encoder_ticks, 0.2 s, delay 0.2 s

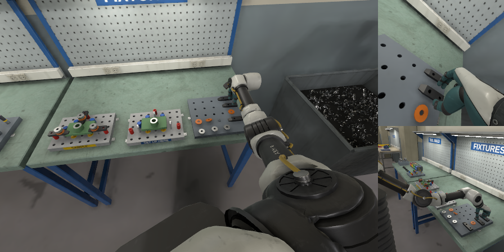R joints 39 37 47 28 -54 -1, 544 -610 924, 0 0 -100, 91 -41 0, 35, tips 15 22 124, 23 72 125, 7 72 126, -10 40 66, -21 39 60. Torso joints 437. Base. Head -30 50. Camera 59 -45 1535, 56 -32 -77, -50 -87 0
2487,2471,2578,2369,1429,2041,35,15,22,124,23,72,125,7,72,126,-10,40,66,-21,39,60,437,0,0,2048,1707,2616

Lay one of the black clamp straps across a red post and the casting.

2509,2453,2496,2368,1489,2008,30,15,23,124,23,69,126,7,70,126,-10,40,67,-21,39,60,437,0,0,2048,1708,2616
